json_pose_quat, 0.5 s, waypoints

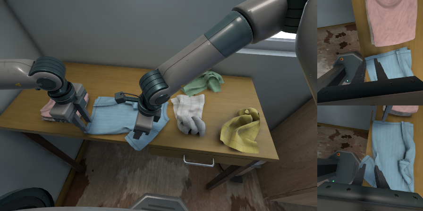R 394 123 884, 0 28 -96, 100 0 -1, 33. L 401 332 882, -1 0 -100, 100 0 -1, 30. Base. Head 7 53. Camera 129 12 1415, 60 7 -80, 12 -99 0
{"right": {"position": [0.394, 0.123, 0.884], "rotation": [0.103, -0.700, -0.699, -0.099], "gripper": 0.033}, "left": {"position": [0.401, 0.332, 0.882], "rotation": [0.001, -0.708, -0.707, 0.003], "gripper": 0.030}, "base": [0.000, 0.000, 0.000], "head": [0.122, 0.920]}

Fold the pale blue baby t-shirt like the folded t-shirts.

{"right": {"position": [0.391, 0.126, 0.855], "rotation": [0.102, -0.700, -0.700, -0.099]}, "left": {"position": [0.400, 0.333, 0.855]}, "head": [0.120, 0.919]}
